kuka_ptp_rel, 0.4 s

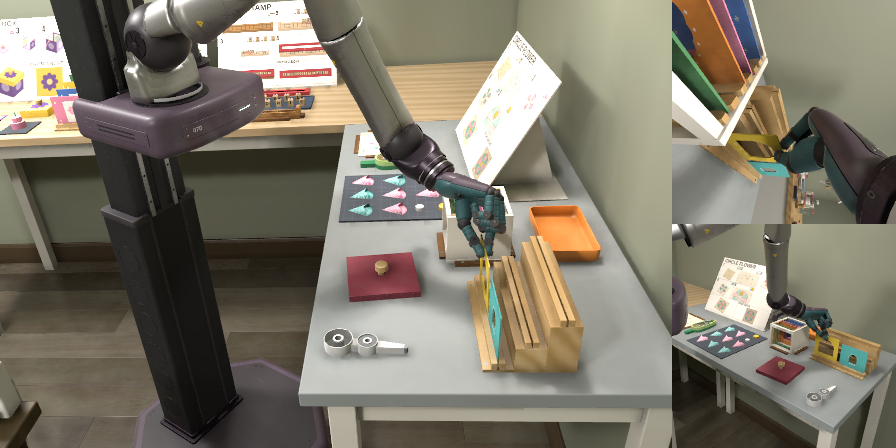R joints -4 68 22 97 34 -58 -80, 645 112 107, 45 -55 -70, 86 48 17, 0, tips 15 38 125, 17 50 125, 6 44 68, -10 40 60, -20 40 54. Torso joints 864. Base. Camera 981 -693 669, -54 67 -50, 81 59 -8

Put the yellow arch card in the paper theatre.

PTP_REL {A1 1.34, A2 -11.81, A3 2.96, A4 5.30, A5 7.45, A6 3.69, A7 -5.97}
GRIP(0.1)
SET_middle({middle_x 0.0, middle_y 0.5, middle_z -3.3})
SET_ring({ring_x 0.1, ring_y 0.9, ring_z -2.2})
SET_little({little_x -0.7, little_y 1.0, little_z -2.4})
